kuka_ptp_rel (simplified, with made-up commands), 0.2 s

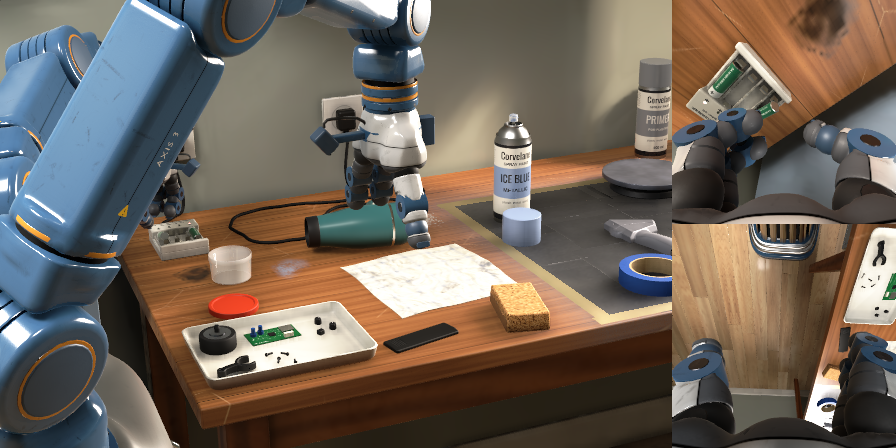R joints -28 33 5 90 -21 70 -48, 447 20 295, 0 0 -100, 0 100 0, 115, tips 0 -72 116, 15 70 117, -15 70 117. L joints 67 50 12 49 -21 66 -2, 306 721 79, -1 0 -100, -61 -79 1, 34, tips 0 29 107, 15 -28 109, -15 -27 109. Torso joints 132. Camera 5 -1050 712, 31 88 -35, 94 -34 -3

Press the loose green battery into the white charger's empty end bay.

L: PTP_REL {A1 -1.17, A2 -1.29, A3 -2.41, A4 2.54, A5 1.92, A6 -1.50, A7 11.70}
L: GRIP(40.2)
L: SET_thumb({thumb_x 0.0, thumb_y 3.2, thumb_z 0.0})
L: SET_index({index_x 0.0, index_y -1.8, index_z 0.0})
L: SET_middle({middle_x 0.0, middle_y -1.8, middle_z 0.0})
